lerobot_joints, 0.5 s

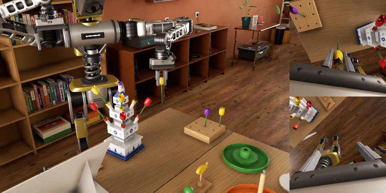R joints 129 59 -81 131 -45 106 -99, 240 -200 1237, 0 0 -100, 0 -100 0, 110. L joints 100 73 -103 126 88 -78 52, 371 270 1029, 12 -8 -99, -2 -100 8, 26. Torso joints 487. Base. Camera 1525 -210 1505, -87 29 -40, 33 94 -3
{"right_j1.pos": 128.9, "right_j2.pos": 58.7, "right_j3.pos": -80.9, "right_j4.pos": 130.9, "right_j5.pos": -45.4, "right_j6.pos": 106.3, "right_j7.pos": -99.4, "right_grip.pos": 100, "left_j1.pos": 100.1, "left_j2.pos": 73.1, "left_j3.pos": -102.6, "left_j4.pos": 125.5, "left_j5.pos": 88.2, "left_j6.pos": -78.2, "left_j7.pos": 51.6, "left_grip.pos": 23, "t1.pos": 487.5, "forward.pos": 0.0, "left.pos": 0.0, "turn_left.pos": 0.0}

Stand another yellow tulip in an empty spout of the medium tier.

{"right_j1.pos": 129.1, "right_j2.pos": 58.7, "right_j3.pos": -80.8, "right_j4.pos": 130.6, "right_j5.pos": -45.2, "right_j6.pos": 106.5, "right_j7.pos": -99.5, "right_grip.pos": 100, "left_j1.pos": 106.6, "left_j2.pos": 56.1, "left_j3.pos": -97.1, "left_j4.pos": 134.8, "left_j5.pos": 89.3, "left_j6.pos": -79.9, "left_j7.pos": 80.4, "left_grip.pos": 0, "t1.pos": 485.5, "forward.pos": 0.0, "left.pos": 0.0, "turn_left.pos": 0.0}
